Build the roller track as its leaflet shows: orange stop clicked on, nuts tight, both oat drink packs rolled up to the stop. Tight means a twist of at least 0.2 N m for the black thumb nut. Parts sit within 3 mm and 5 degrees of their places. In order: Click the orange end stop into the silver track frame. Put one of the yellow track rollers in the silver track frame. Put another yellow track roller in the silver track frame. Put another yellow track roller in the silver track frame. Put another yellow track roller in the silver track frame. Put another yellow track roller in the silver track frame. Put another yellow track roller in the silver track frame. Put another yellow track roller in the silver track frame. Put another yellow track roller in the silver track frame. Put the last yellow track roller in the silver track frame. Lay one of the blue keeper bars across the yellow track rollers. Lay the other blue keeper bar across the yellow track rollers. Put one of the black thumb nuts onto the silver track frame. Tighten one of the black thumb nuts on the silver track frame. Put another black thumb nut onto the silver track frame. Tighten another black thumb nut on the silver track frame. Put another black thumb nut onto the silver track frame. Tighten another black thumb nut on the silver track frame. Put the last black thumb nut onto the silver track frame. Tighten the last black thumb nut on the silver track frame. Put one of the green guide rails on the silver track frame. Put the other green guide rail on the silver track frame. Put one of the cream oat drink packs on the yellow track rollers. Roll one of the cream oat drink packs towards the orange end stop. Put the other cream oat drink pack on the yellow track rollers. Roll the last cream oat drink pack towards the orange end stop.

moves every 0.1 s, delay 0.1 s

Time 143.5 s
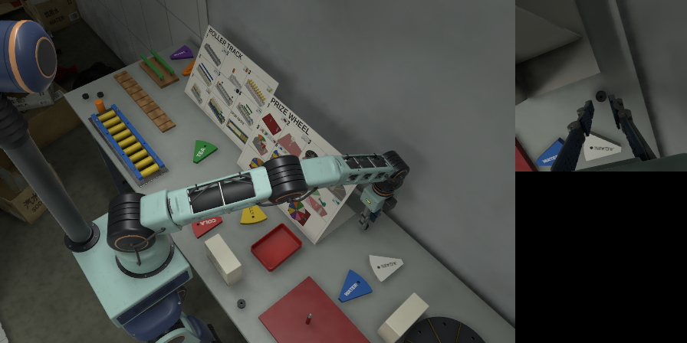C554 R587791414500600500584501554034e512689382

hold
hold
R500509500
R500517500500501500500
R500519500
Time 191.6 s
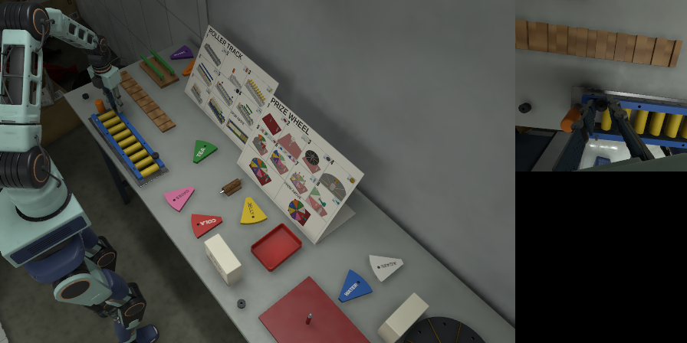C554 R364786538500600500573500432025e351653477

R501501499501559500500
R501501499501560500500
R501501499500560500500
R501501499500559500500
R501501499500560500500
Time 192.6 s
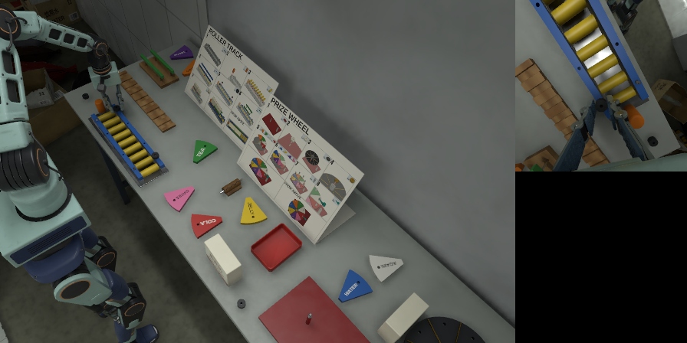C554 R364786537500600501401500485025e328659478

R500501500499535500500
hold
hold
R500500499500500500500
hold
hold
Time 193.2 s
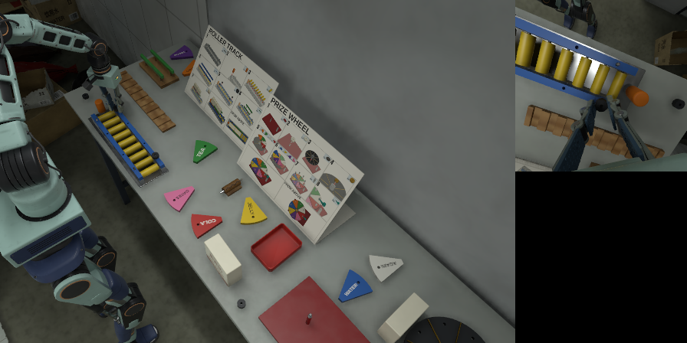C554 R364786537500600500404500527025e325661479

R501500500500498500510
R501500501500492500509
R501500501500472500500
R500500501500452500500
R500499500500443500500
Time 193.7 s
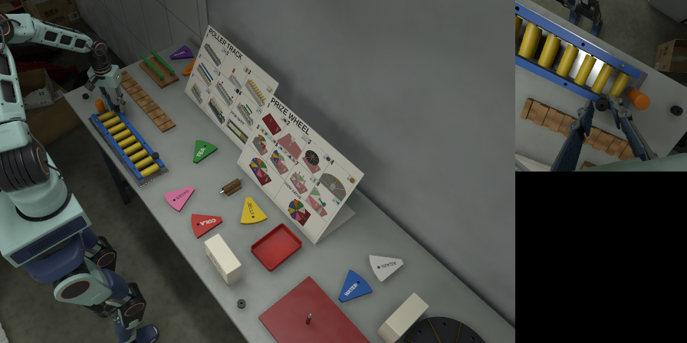C554 R365786537500600500400500498034e329659479

R500499500500441500500
R500500501501440500500
R500500501500441500500
R500500500500442500500
R500500500500441500500
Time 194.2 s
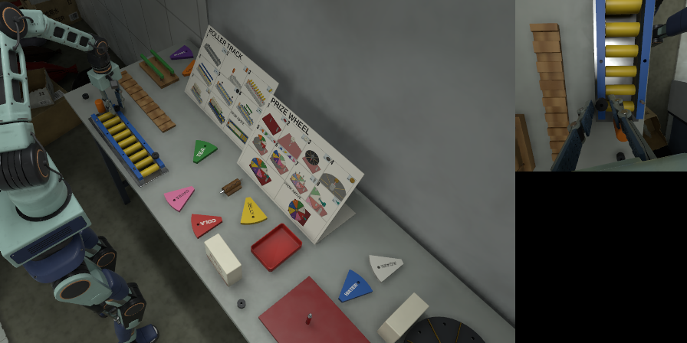C554 R364786537500600500457500410034e340655478

R500500500500441500500
R500500500500441500500
R500500501500441500500
R500500500500441500500
R500500500500441500500
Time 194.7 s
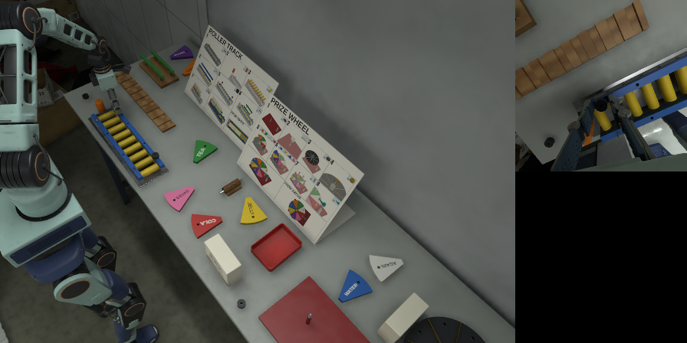C554 R364786537500600500562500422034e352653477

R500500500500441500500e517499498
R500500500500440500500
R499500500500442500500
R500500500500441500500
R500500499500442500500
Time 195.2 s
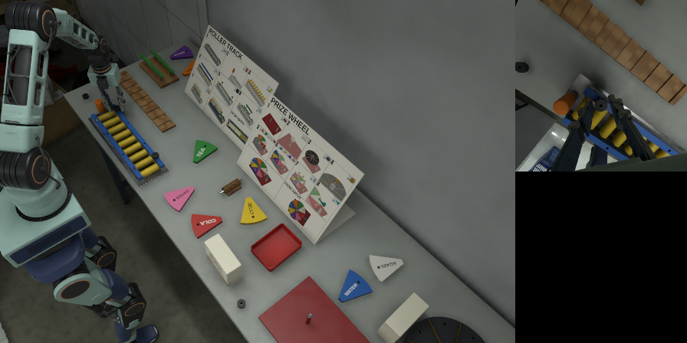C554 R364786538500600500598500522034e362652475

R499500499499442500500
R499500500499440499500
R500500500500440500500
R500500500500441500500
R500500499500442500500
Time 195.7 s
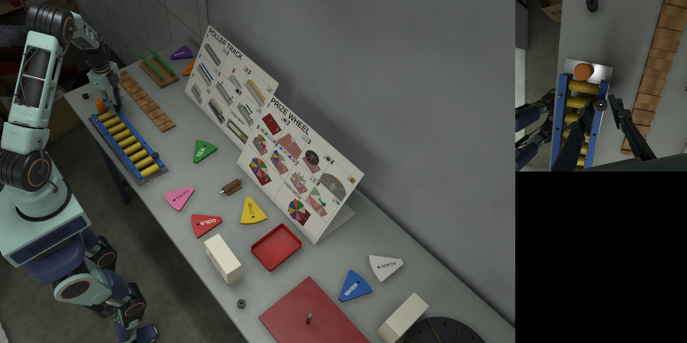C554 R364786537500600500524500597034e373654474

R499501499500441500500
R500500500500442500500
R501500500499441500500
R501500500499441500500
R500500500500440500500
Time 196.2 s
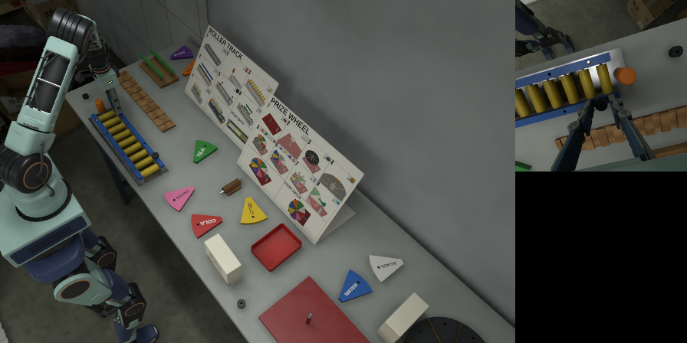C554 R364786537500600500424500565034e385659472

R500500500500440500500
R500500500500446500483
R500500500500467500500
R500501499500495500500
R500501500500526500500
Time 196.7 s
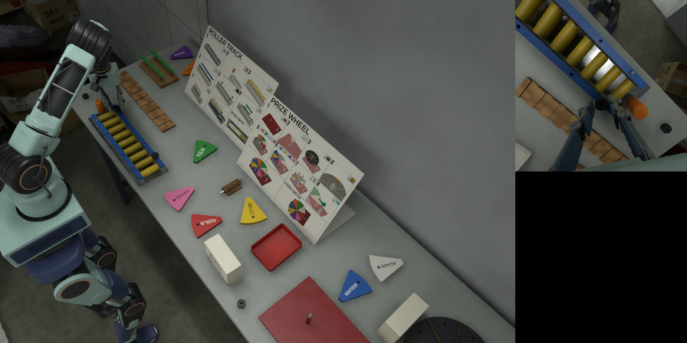C554 R364786537500600500401500487025e391663471

R500501500500548500500
R500501500500558500500
R500501500500559500500
R500501500500561500490
R500501500501560500500
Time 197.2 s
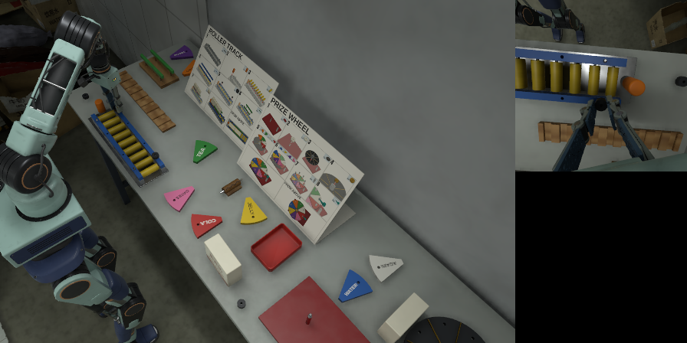C554 R364786537500600500430500571023e382658473

R500501500501558500500
R500501500501560500500
R500501500501559500500e476493503
R501501500501558500500
R501501500501559500500
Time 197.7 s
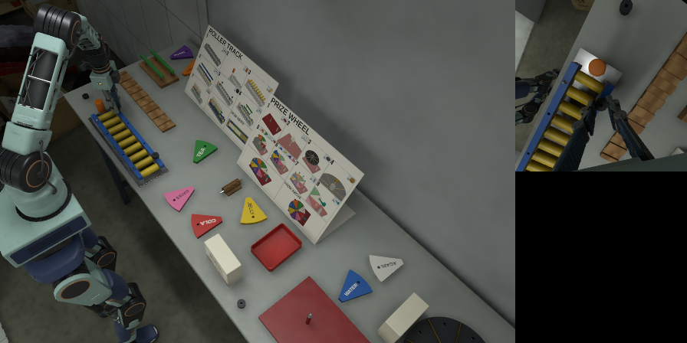C554 R364786537500600500533500594023e370654474

R501501500501559500500
R501501500501559500500
R501501500500560500500
R501501500500560500500
R501501500500558500500
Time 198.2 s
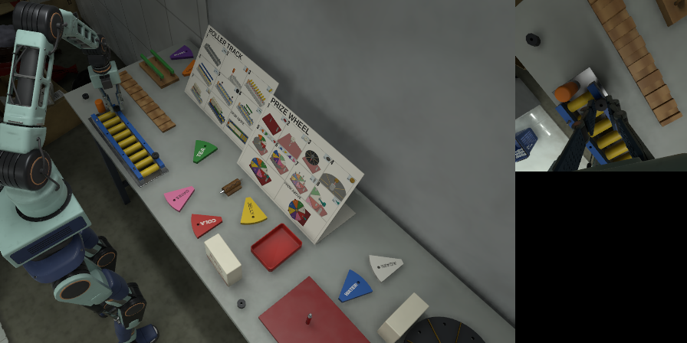C554 R364786537500600500599500512023e360652476

R501501500500559500500
R501501500500559500500
R501501500500560500500
R501501500500559500500
R501501500500559500500e476504503
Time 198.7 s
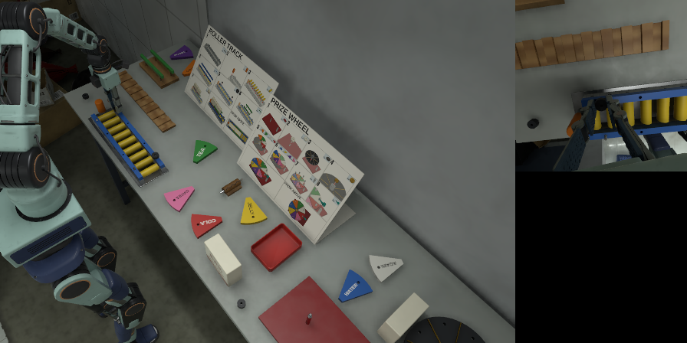C554 R364786537500600500555500416023e349653477

R500501500500558500500
R500501500500559500500
R500501500500559500500
R500501500500559500500
R500501500500559500500
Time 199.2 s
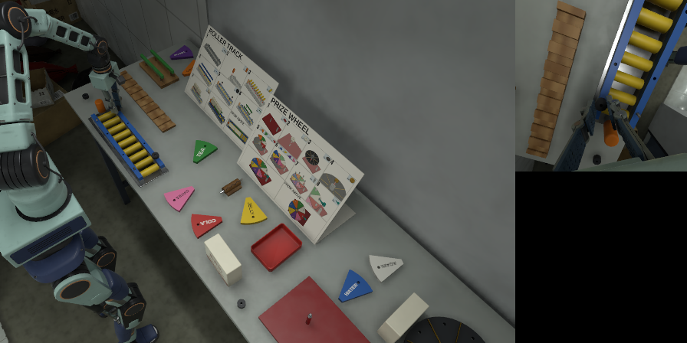C554 R364786537500600500449500414023e337656478

R500501500500559500500
R500501500500559500500
R500501500500560500500
R500501500499555501500
R500501501500534501500
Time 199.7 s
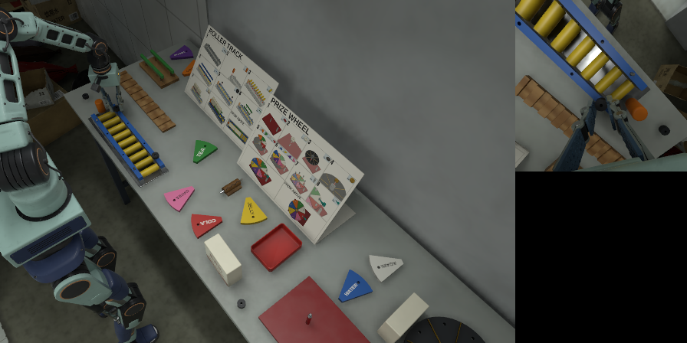C554 R364786537500600500400500507023e327660479

hold
hold
hold
R500501501500498500511
R500501501500492500500
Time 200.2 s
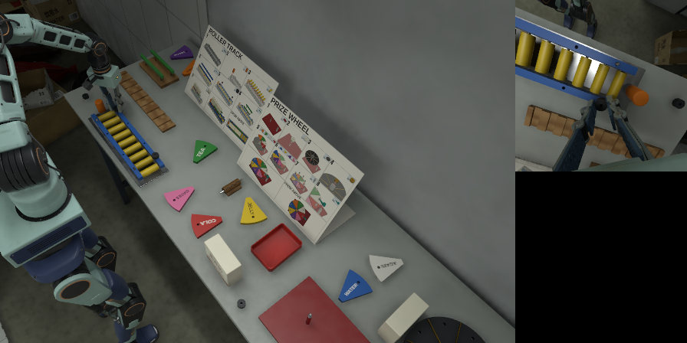C554 R364786537500600500404500527023e325661479

R500501500500472500500
R500500500500452500500e514492499
R501500500500442500500
R500500500500440500500
R500499500500441500500
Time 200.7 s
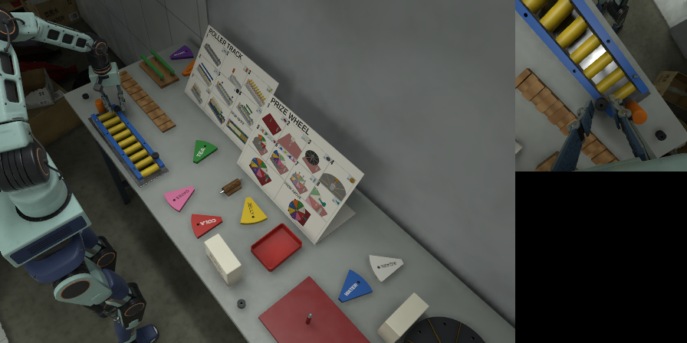C554 R364786537501600500410501456034e333657478

R500500500500441500500
R501500500500441500500
R501500500500440500500
R500499500500441500500
R499500500500440500500
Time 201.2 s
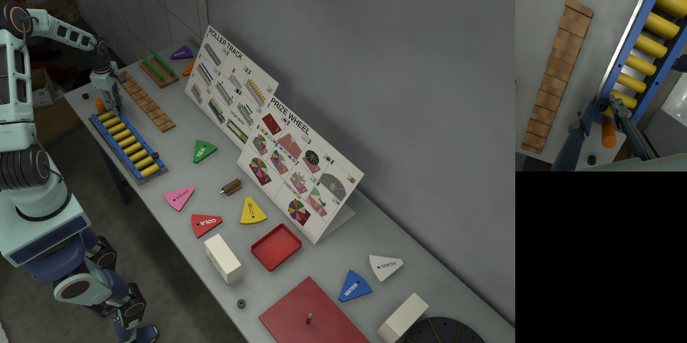C554 R364786537500600500500500400034e345654477

R500500500500441500500
R500500500500441500500
R500500500500441500500
R500500500500440500500e518500499
R500500500499441500500
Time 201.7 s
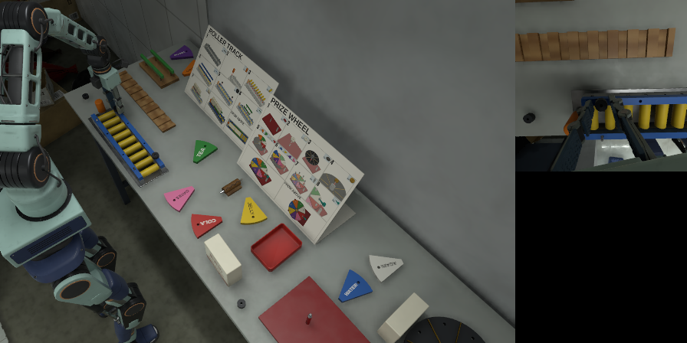C554 R364786537500600500590500456034e356652476

R499500500499441500500
R499500500500441500500
R500500500500441500500
R500500500500442500500
R500501500500441500500
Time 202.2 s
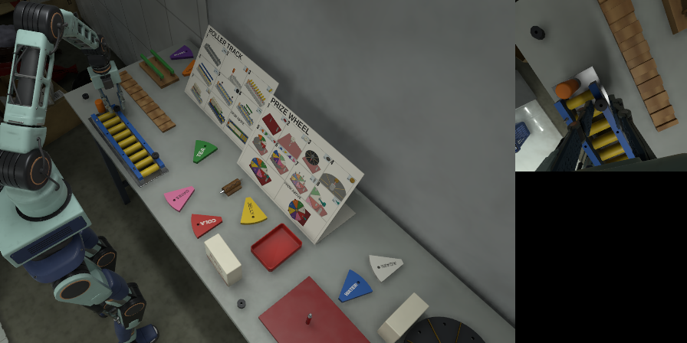C554 R364786537500600500579500562034e367653475

R500500499500442500500
R499500499500440500500
R500500500500440500500
R500500500499441499500
R500500500500441499500
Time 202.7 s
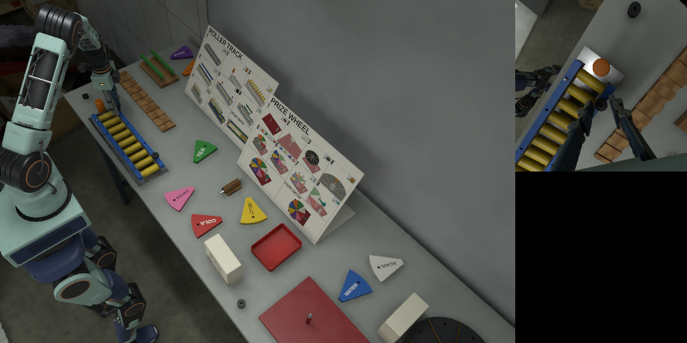C554 R364786537500600500480500598034e378656473

R500500499500441500500
R501500499499441500500
R500500500499441500500
R500501500500440500500
R500500500500446500483
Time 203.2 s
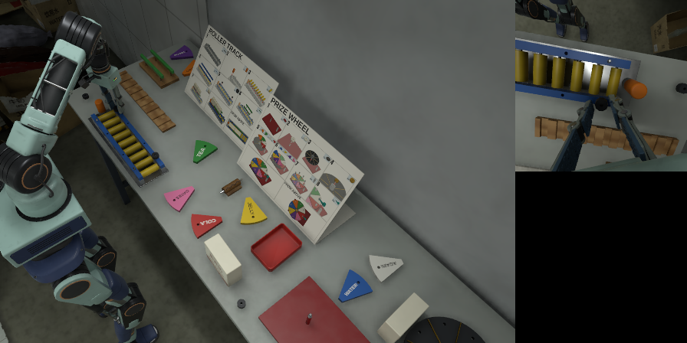C554 R364786537500600500403500526034e389661472

R500500500500467500500
R500500500500496500500
R500500500500526500500
R500500500500548500500
R500501500500557500500
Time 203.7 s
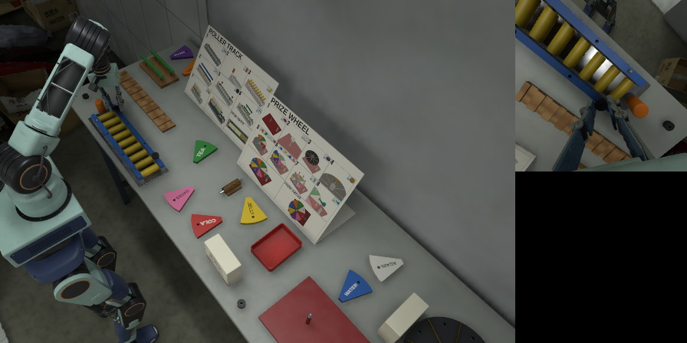C554 R364786537500600500401500512025e388661472

R500501500500560501490
R500501500501560501500
R500501500501559500500
R500501500501559500500
R500501500501558500500
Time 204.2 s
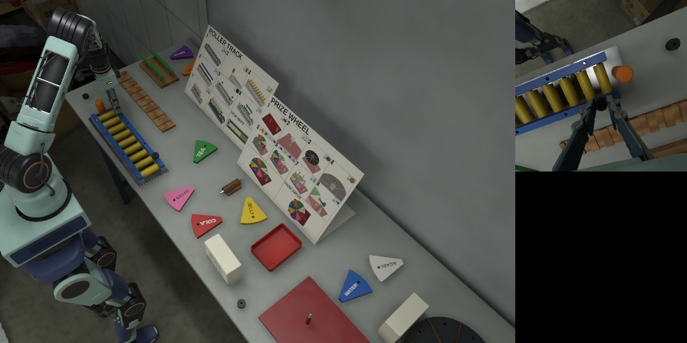C554 R364786537500600500467500594025e378656474

R500501500501560500500
R500501500501559500500e475493503
R500501500501559500500
R500501501501560500500
R500501501500559500500
